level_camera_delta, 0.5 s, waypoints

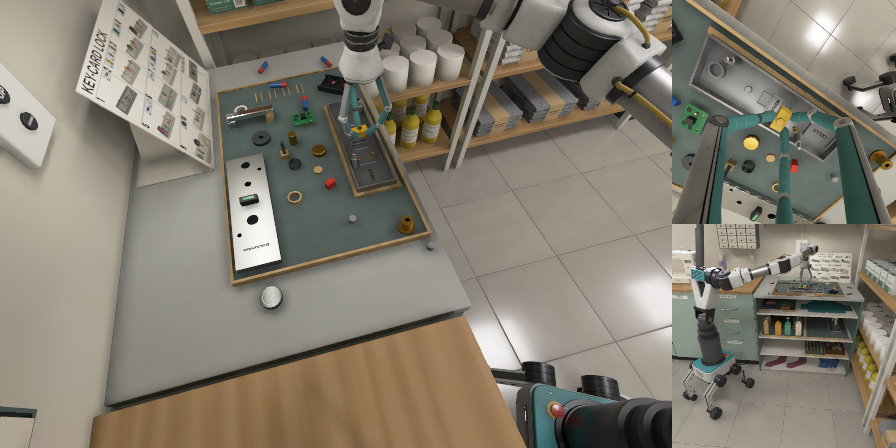R 19 534 591, -1 100 1, 30 1 -95, 21, tips 0 -20 200, 13 9 199, -13 9 199. Base. Camera 1466, -6 84 53, 100 7 0

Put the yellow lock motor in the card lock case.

R495526516501506500485t500509497i499493499m500494499
